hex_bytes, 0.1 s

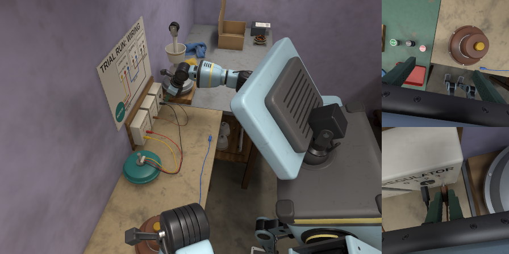R -145 839 1022, -46 88 11, 21 -1 98, 13. L -70 624 176, -25 97 5, 23 0 97, 110. Base. Camera 922, -1 72 69, 100 2 0

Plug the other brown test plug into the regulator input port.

81C80280F800800800FFF800800800800800800000800800800
